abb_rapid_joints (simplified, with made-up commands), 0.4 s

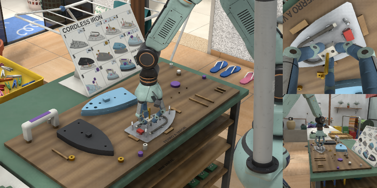R joints -25 22 122 -7 30 2, 357 169 60, 0 -1 -100, 88 48 0, 23, tips 0 -20 146, 17 10 145, -17 10 146. Torso joints 281. Base. Camera -464 1162 912, 56 -66 -50, -76 -65 0
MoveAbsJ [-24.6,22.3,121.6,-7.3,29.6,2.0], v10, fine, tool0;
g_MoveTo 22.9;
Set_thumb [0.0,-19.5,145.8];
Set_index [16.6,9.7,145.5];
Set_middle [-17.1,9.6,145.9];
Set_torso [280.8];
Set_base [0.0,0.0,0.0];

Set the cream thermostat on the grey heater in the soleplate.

MoveAbsJ [-24.9,23.4,121.0,-7.8,29.6,2.8], v20, fine, tool0;
g_MoveTo 8.4;
Set_thumb [0.0,-14.3,143.6];
Set_index [10.0,5.6,142.2];
Set_middle [-10.0,4.7,142.8];
